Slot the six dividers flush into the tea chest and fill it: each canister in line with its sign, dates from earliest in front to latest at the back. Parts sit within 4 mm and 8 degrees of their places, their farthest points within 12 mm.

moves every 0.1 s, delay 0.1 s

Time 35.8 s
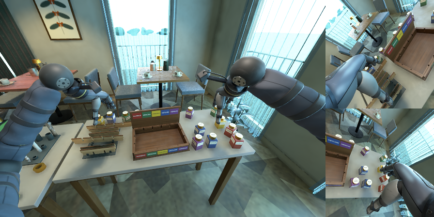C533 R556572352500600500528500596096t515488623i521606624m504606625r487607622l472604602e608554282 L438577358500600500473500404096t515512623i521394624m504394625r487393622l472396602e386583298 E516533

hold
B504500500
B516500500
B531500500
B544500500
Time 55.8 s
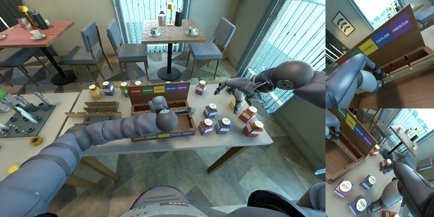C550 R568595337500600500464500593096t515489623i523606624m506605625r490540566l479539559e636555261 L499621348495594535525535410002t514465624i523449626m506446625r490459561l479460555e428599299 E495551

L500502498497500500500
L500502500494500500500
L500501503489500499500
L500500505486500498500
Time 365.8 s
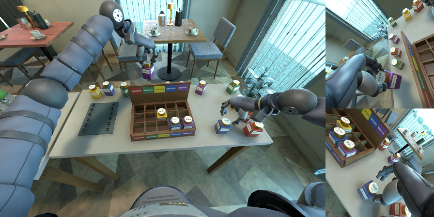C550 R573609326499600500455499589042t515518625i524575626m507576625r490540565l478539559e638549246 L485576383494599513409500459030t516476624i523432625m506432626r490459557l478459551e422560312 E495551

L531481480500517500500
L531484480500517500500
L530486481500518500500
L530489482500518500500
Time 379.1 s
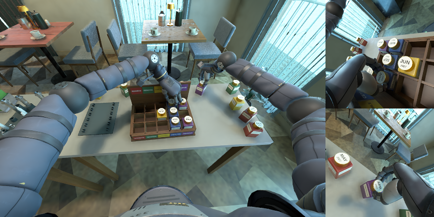C550 R562617396500600500489500599030t515525624i524569625m507569625r490540563l479539557e607571303 L512614356509599512418500557033t514477625i524430626m506429626r490458556l478458551e433564313 E495551

R500491500 L490482493500493500500
R500483498500501500500i499494499r500500497l500500498 L479486487500487500500t500502500i500497500r500500503l500501501
R500478487500506500500r500501497l500500498 L465490482500484500500t501503499i500497499m500497499r500501504l501502505
R501478475500512500500 L455491479500484500500m500498499r500503504l500501504e441491480
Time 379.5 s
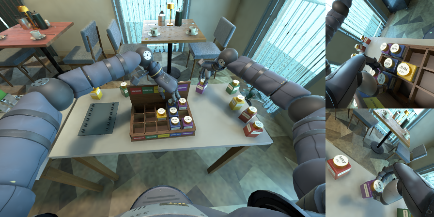C550 R562612394500600500492500600029t515525624i524569625m506569625r490540560l479540554e608569302 L503607351506599514409500542039t514480625i524426626m506426626r490458558l478460553e418560310 E495551

R501477464500514500500t500512498r500501497l500501498 L451493479500485500500t501502500r500501505l500501503
R498476457500514500500 L451495482499485500500l500500502
R494476454500514499500 L450497486499486500500r500500504
R488477455499514500500t500512497r500501499l500501499 L448498490499486500500l500500502e457495467
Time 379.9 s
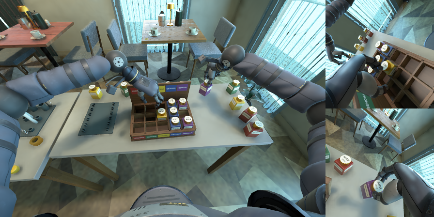C550 R561602377500600501514499599029t515524625i524569625m506569625r490541557l478540552e616566296 L481605344503599515402500521043t515482625i524424625m506424625r490459564l478460557e394558298 E495551

R482477456499514500500 L447499495499486500500r500500502e462495466
R478478458499514500500 L447500499500486500500l500500502e467497466
R472482460499514500500r500501499l500501499 L447500503500487500500r500500501e472498468
R467485463499514500500e478493523 L448501507499487501500e477497472
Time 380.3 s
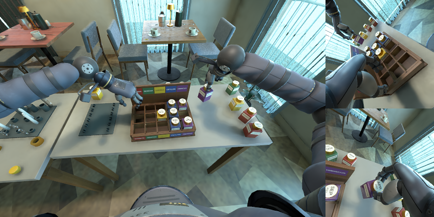C550 R552593358499600501534499594029t514525624i524569625m506569625r490542557l478542551e614564299 L458605343500599515400501500043t515482625i524424625m506424625r490460566l478460559e379557284 E495551

R462489467499514500500e471481528 L448500512499486501500
R458495471499515500500e463473531 L449501516500486500500l501501501
R458506477499515499500e459475530 L451501520500486500500e493501489
R463514483499514499500e459479526 L453502523500486500500e495500492
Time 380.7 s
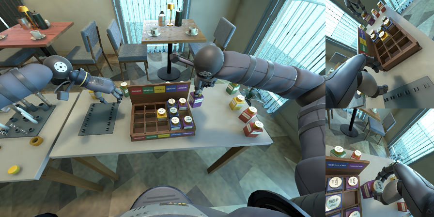C550 R535591346500600501554499584029t514525624i524569625m506569625r490543556l478542551e600554311 L436605350497599514402500478043t515482625i524424625m506424625r490460566l479461560e373556275 E495551

R477519491499511500500e473485515 L455503527500486500500
R490518497499507500500e487491507 L457502531500486501500
R498511499e493498503 L461502534500486501500
R500504499500501501500e497501501 L464502537501486501500
